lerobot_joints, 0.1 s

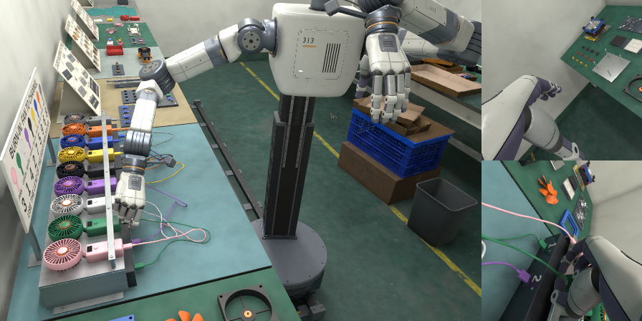R joints -1 65 -10 86 55 -32 -18, 530 -566 95, 19 -35 -92, 95 32 8, 2, tips 18 33 107, 20 56 109, 7 45 62, -10 43 56, -22 42 51. L joints 104 12 -74 81 66 -97 64, 607 -15 498, 0 0 -100, -100 0 0, 96, tips 15 12 123, 21 -106 124, 4 -106 125, -13 -107 122, -28 -104 102. Torso joints 792. Base. Camera 1285 -321 791, -84 6 -54, 4 100 5
{"right_j1.pos": -1.1, "right_j2.pos": 65.3, "right_j3.pos": -10.4, "right_j4.pos": 86.3, "right_j5.pos": 54.6, "right_j6.pos": -32.0, "right_j7.pos": -17.7, "right_grip.pos": 3, "right_thumb_x.pos": 18.0, "right_thumb_y.pos": 33.2, "right_thumb_z.pos": 106.8, "right_index_x.pos": 20.1, "right_index_y.pos": 55.8, "right_index_z.pos": 108.8, "right_middle_x.pos": 6.7, "right_middle_y.pos": 45.4, "right_middle_z.pos": 62.1, "right_ring_x.pos": -10.3, "right_ring_y.pos": 43.1, "right_ring_z.pos": 55.5, "right_little_x.pos": -21.9, "right_little_y.pos": 41.8, "right_little_z.pos": 50.9, "left_j1.pos": 103.6, "left_j2.pos": 12.3, "left_j3.pos": -73.8, "left_j4.pos": 81.2, "left_j5.pos": 65.7, "left_j6.pos": -96.5, "left_j7.pos": 64.3, "left_grip.pos": 100, "left_thumb_x.pos": 15.1, "left_thumb_y.pos": 12.0, "left_thumb_z.pos": 123.1, "left_index_x.pos": 21.1, "left_index_y.pos": -105.7, "left_index_z.pos": 124.2, "left_middle_x.pos": 4.0, "left_middle_y.pos": -106.2, "left_middle_z.pos": 125.3, "left_ring_x.pos": -12.5, "left_ring_y.pos": -106.9, "left_ring_z.pos": 121.6, "left_little_x.pos": -28.1, "left_little_y.pos": -104.4, "left_little_z.pos": 102.2, "t1.pos": 792.4, "forward.pos": 0.0, "left.pos": 0.0, "turn_left.pos": 0.0}

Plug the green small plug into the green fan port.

{"right_j1.pos": -1.1, "right_j2.pos": 65.5, "right_j3.pos": -10.5, "right_j4.pos": 86.1, "right_j5.pos": 55.1, "right_j6.pos": -31.9, "right_j7.pos": -18.1, "right_grip.pos": 0, "right_thumb_x.pos": 19.0, "right_thumb_y.pos": 41.2, "right_thumb_z.pos": 102.8, "right_index_x.pos": 21.1, "right_index_y.pos": 43.8, "right_index_z.pos": 100.8, "right_middle_x.pos": 6.8, "right_middle_y.pos": 45.5, "right_middle_z.pos": 62.0, "right_ring_x.pos": -10.6, "right_ring_y.pos": 43.5, "right_ring_z.pos": 55.2, "right_little_x.pos": -21.3, "right_little_y.pos": 41.0, "right_little_z.pos": 51.2, "left_j1.pos": 103.6, "left_j2.pos": 12.2, "left_j3.pos": -73.9, "left_j4.pos": 81.1, "left_j5.pos": 65.6, "left_j6.pos": -96.5, "left_j7.pos": 64.3, "left_grip.pos": 100, "left_thumb_x.pos": 15.1, "left_thumb_y.pos": 12.0, "left_thumb_z.pos": 123.1, "left_index_x.pos": 21.1, "left_index_y.pos": -105.7, "left_index_z.pos": 124.2, "left_middle_x.pos": 4.0, "left_middle_y.pos": -106.2, "left_middle_z.pos": 125.3, "left_ring_x.pos": -12.5, "left_ring_y.pos": -106.9, "left_ring_z.pos": 121.6, "left_little_x.pos": -28.1, "left_little_y.pos": -104.4, "left_little_z.pos": 102.2, "t1.pos": 792.4, "forward.pos": 0.0, "left.pos": 0.0, "turn_left.pos": 0.0}
